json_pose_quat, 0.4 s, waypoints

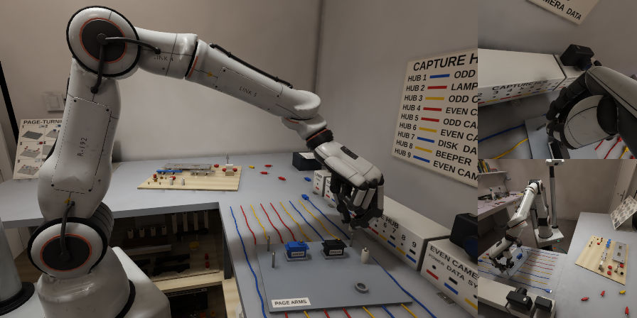R 536 -366 90, 1 -3 -100, 6 -100 3, 0, tips 22 56 176, 34 79 178, 8 77 178, -15 61 79, -31 60 72. Base. Camera -17 -500 380, 71 65 -27, 67 -74 0
{"arm": {"position": [0.536, -0.366, 0.090], "rotation": [0.015, 0.999, 0.031, 0.003], "gripper": 0.000, "thumb": [0.022, 0.056, 0.176], "index": [0.034, 0.079, 0.178], "middle": [0.008, 0.077, 0.178], "ring": [-0.015, 0.061, 0.079], "little": [-0.031, 0.060, 0.072]}, "base": [0.000, 0.000, 0.000]}

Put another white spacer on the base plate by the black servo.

{"arm": {"position": [0.541, -0.369, 0.081], "rotation": [0.022, 0.999, 0.031, 0.012], "thumb": [0.022, 0.066, 0.173], "index": [0.032, 0.072, 0.176], "middle": [0.008, 0.072, 0.176], "ring": [-0.014, 0.060, 0.080], "little": [-0.031, 0.059, 0.072]}}
